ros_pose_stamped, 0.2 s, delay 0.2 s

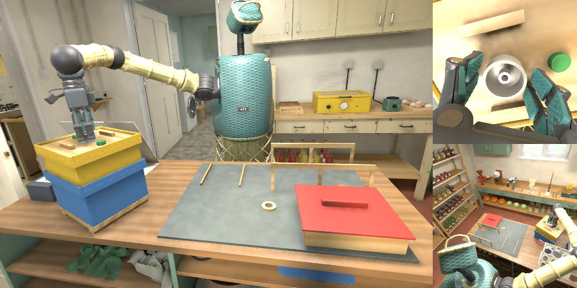R 796 -533 293, 0 0 -100, -87 -50 0, 71. Base. Camera 1518 -20 497, -94 -10 -34, -8 99 -7
pose: {position: {x: 0.7961, y: -0.5330, z: 0.2933}, orientation: {x: 0.866, y: -0.500, z: 0.002, w: 0.001}}
gripper: {position: 0.0711}
base: {forward: 0.0000, left: 0.0000, turn_left: 0.000}

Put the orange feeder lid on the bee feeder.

pose: {position: {x: 0.7944, y: -0.5218, z: 0.3361}, orientation: {x: 0.869, y: -0.495, z: 0.008, w: -0.001}}
base: {forward: 0.0000, left: 0.0001, turn_left: 0.000}
